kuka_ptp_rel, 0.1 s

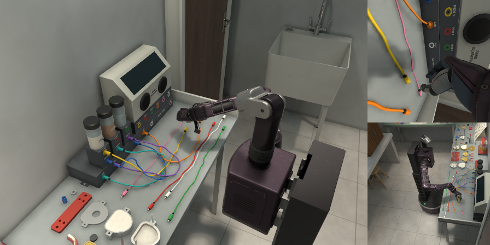R joints 82 72 -101 106 27 -55 30, 532 -403 76, 19 -62 -76, 96 29 0, 10, tips 13 23 104, 13 55 106, 5 37 62, -8 34 55, -18 33 50. Torso joints 664. Base. Camera -82 630 1012, 41 -67 -62, -85 -52 0

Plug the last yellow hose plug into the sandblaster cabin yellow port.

PTP_REL {A1 -0.85, A2 -0.34, A3 -0.09, A4 -1.12, A5 -0.66, A6 0.95, A7 0.62}
GRIP(10.2)
